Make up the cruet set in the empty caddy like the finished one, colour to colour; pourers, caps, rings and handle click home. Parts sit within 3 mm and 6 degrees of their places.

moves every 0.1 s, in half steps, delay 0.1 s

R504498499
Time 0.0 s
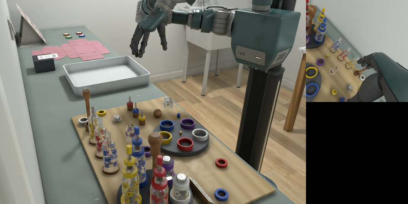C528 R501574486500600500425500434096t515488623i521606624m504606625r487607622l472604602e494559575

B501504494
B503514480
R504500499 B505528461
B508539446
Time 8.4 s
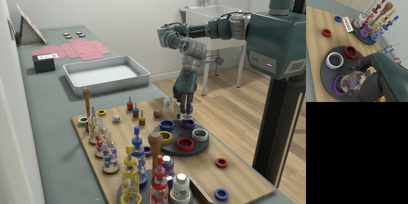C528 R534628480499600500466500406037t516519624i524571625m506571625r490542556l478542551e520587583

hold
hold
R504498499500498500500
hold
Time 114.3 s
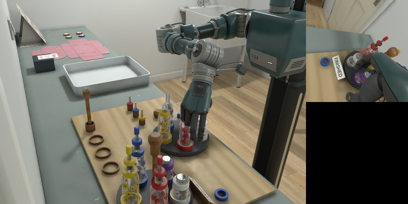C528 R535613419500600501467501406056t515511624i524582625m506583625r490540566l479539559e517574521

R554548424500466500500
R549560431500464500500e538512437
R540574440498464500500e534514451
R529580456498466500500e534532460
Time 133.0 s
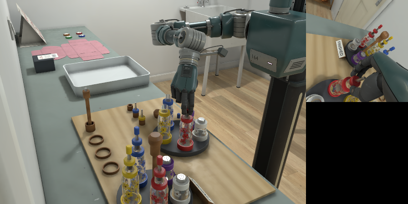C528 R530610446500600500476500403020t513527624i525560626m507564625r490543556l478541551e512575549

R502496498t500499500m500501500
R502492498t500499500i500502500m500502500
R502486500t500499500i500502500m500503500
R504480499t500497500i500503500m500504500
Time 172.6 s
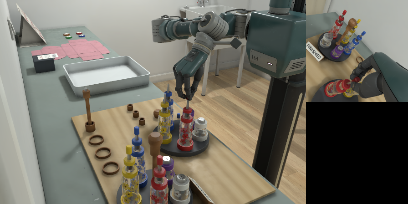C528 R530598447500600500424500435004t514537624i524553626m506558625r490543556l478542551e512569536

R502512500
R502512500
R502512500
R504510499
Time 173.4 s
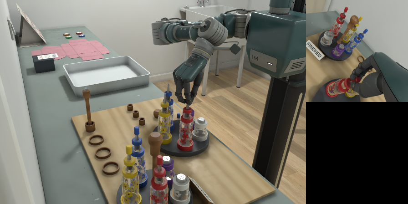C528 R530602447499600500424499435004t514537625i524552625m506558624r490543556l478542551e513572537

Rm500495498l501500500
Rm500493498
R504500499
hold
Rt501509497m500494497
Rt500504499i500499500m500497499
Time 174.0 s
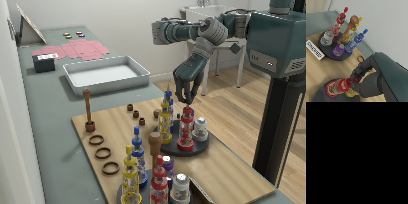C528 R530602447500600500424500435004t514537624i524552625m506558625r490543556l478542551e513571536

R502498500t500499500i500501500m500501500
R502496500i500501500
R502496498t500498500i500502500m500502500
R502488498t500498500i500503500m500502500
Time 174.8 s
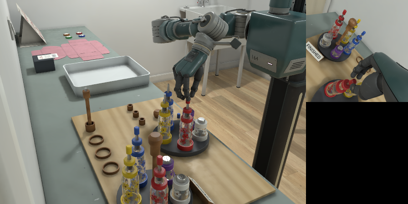C528 R529597446500600500424500435015t514532625i524560626m506564626r490542557l478541553e513570536

Ri500501500r500499503
Rr500500502l501498504
R502500500r500500502
Rr500500502l501499503
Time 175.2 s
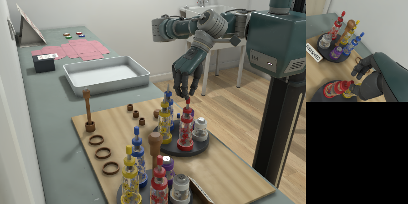C528 R529596446500600500424500435016t515531625i524562626m506563626r490541562l478540556e513569536

Rr500500502
Rt500505500i500496500m500495500r500499503l500500501
R502498502t500506500i500494500m500494500l500500501
Rt500506500
Rt500506500i500494500m500494500
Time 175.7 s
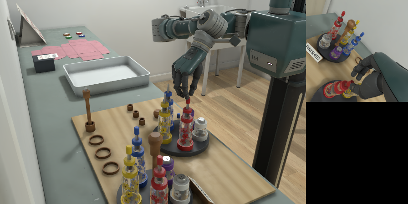C528 R529596446500600500424500435012t515533625i524561626m506560626r490540565l479539559e512569536

R502504500t500505500i500494500m500494500
R504514499t500506500i500494500m500494500
R504520499t501505499i499496499m500497499r500500499
R504524499t501508497i498495498m500496498r500500498l500500498
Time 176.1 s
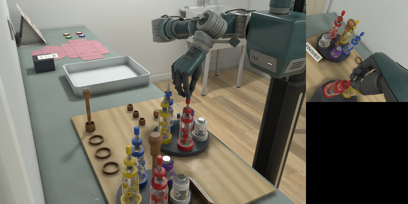C528 R529597447500600500424500435000t515541625i524553626m506552626r490540566l479539560e512569536

R502532500r500500497
R502536500t501508497m500495497r500500497l501500497
R502538500t501508497i499496498m500494497r500500497
Rt501510497i499495498r500500497l501501498
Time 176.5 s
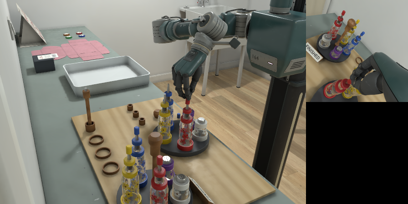C528 R529598447499600498424498435000t515543624i523551625m506553626r490540564l478539558e512570537

R502534500t501511497m500493497r500500497l500500498
R502522498t501512496i498494498r500500497l500500498
R500510498t501513495i498493497m499492496l500500498
R500498498r500501497l501501498
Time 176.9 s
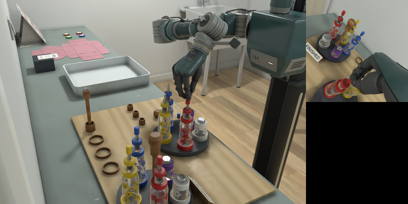C528 R529598447499600499424499435000t515544624i524552625m507554626r490540560l479539555e512570536

R502490500
R504490499t501511496l500501498
Rt501507498i499496499m500496498r500501499
Rr499502499
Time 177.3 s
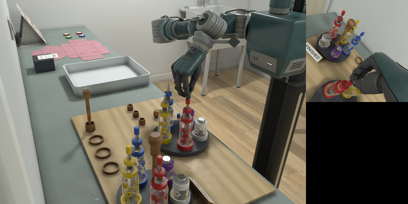C528 R529596446500600500424500435000t515545623i524551625m506552625r490541558l479541553e512569536

Rt502509496i499495498m500495497
R504500499t502510496i498494498m500494497
R504502499t502512495l500501500
R506508499i498494497m499493497
R504518499t501507497i499496498m499496498r500501498l500501499
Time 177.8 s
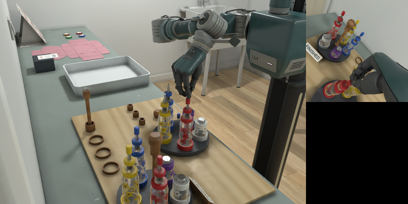C528 R529596447500600500424500435000t515545624i524551625m506551625r490542557l478541552e512569536

R504526499t500502499i500498499m500498499r500501499e499510506
R502536502t501505499i499496499m500497499r500499501l501499501
R502544502t501509497i498493498m500494498r500499502
R502546500t501511496i497492497m499493497r500500501
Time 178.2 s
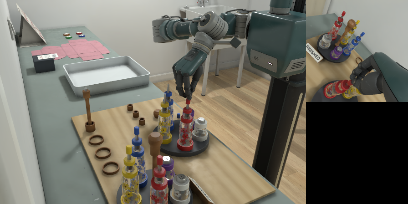C528 R529597447499600498424498435000t516546623i525552626m506552625r490543556l478542551e512570537

R502542500r500501499l500501499
R500530500
R500516500
R500502498
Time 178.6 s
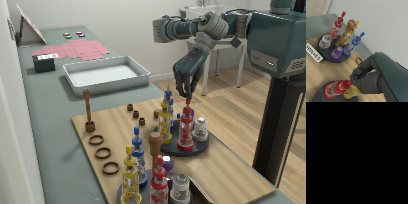C528 R530597447499600498424498435000t515547623i524552626m505552625r490543557l478542551e512570536

R500494500
R502492502
Rr500500499
hold
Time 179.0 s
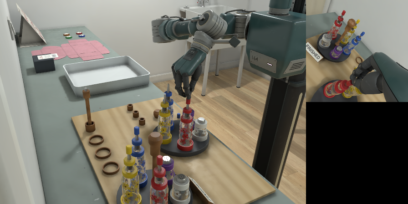C528 R529597446500600500424500435000t515546623i524552626m505551625r490543556l478542551e512569536

hold
R504502499
R506508499
R506518501
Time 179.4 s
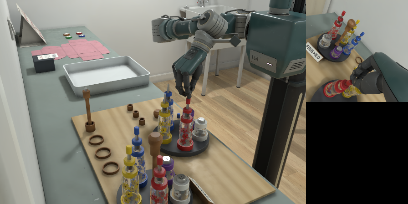C528 R529596447500600500424500435000t515546623i524552626m505551625r490543556l478542551e512569536

R504526499t501508497i499494498m500495498r500501499l500500499
R504536501t501504499i499496499m501497499
R502548500t501509496i498493497m500494497r500500501l500500501
R502550500t501510496r500500501l501500501
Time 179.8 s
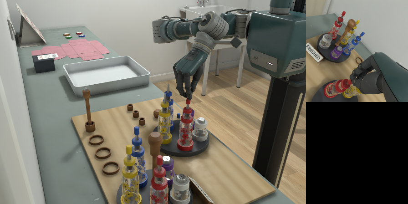C528 R530597447499600498424498435000t515547623i524552626m506551625r490543555l478542550e512570536

R502548500
R500534498
R497518496e499498504
R497504496
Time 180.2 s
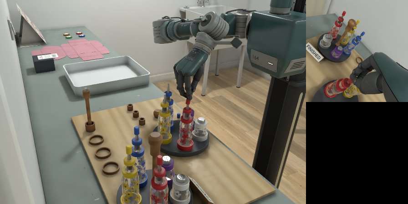C528 R530597447499600498424498435000t516549622i524554626m505551625r490543556l478542551e513571536

R500492498
R502492500
R504492501
Ri498492497r500500499
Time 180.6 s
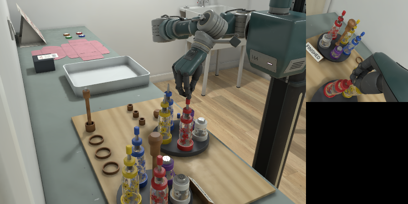C528 R529597446500600500424500435000t515547623i524552626m505551625r490543556l478542551e512569536

hold
hold
R502504502
R505508503
R504518501t501506498i498494498m500496498r499501499l500500499
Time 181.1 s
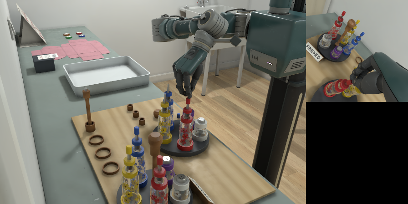C528 R530596447500600500424500435000t515547623i524552626m505551625r490543556l478542551e512569536

R504528499t500499500i499497499m501499499r500500499
R504534499t500502499i499496498m501498499r500499502l500499501
R502546500t500503499r500498503l501499503
R502548500i498495498r500499504
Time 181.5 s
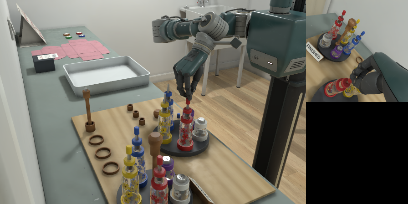C528 R530598447499600498424498435000t516547622i525553626m506550624r490543555l478542550e512570537

R502544500l501499503
R500532498r500500502
R500516498
R500502498
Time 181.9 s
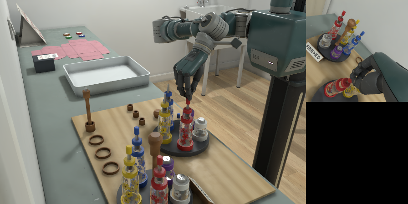C528 R530598448499600498424498435000t516547622i525554626m506551624r490542560l479540554e512570537

R500490498
R502488500t500504499i498494498
Rt500506498i498494498m499497498r500500499l500500499
Rt500507498i498493498m499496498
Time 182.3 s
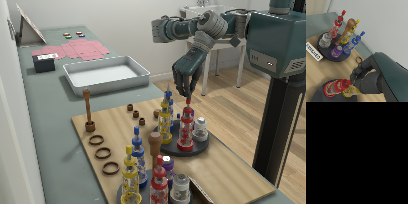C528 R529597447500600500424500435000t516546623i524553626m507551625r490542560l479540555e512569536

Rt500508497m499495498r500500498l500501498
Rt501509496i498492497m500495497r500501498
R502494498500498500500t501507497i498493497m500496498
R500476498500496500500t500497500i499501499m500504499r500500502l500500502
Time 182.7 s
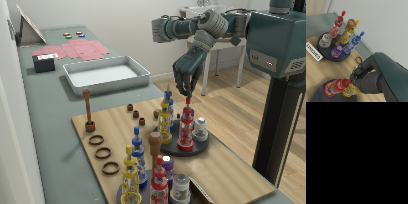C528 R530596447500600500424500435000t516547623i524553626m506551625r490542558l478541553e512569536

R489470496500494500500t499484501i501513500m500514500r500497504l501498503
R466490490500492500500t499478501m500518500r500499505l501498506
R444518481500490500500i500514500m500515501r500499503e497510519
R431544480500488500500r500500502l500500504e498524523
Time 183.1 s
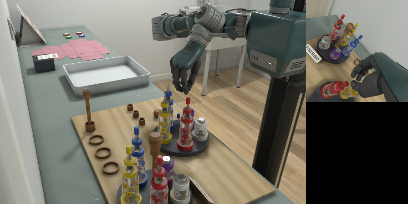C528 R526592446500600500427500431011t515535624i524561626m506562625r490540562l479539556e512568537

R429558480500488500500r500500502l500500502e499532518
R432568481500488500500
R434570481500488502500i500501500r500500502
R436568481498488502500
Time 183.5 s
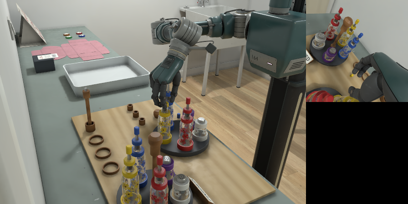C528 R511604442501600501434501425030t515525624i524569626m506569625r490541564l479539560e512573541

R438570480498486500500
R436572481500486500500
R438574482500488500500
R444576483498488502500e508530486
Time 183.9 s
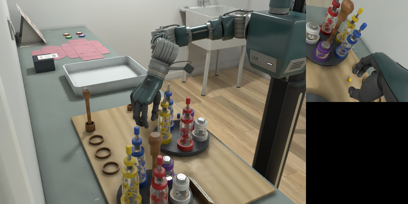C528 R496618438501600501441501419030t515524624i524570626m506569625r490540565l479539560e513581541

R453576484498488502500e509528484
R463568488498488500500
R476560492500490500500
R489544496
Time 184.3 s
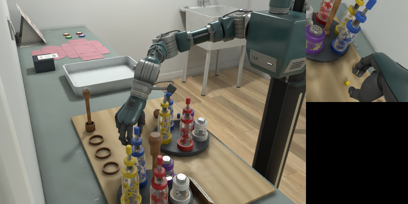C528 R485634435501600500449501414030t515524624i524570626m506569625r490540565l479539560e515587538

R497530496498496502500
R502514500
hold
hold
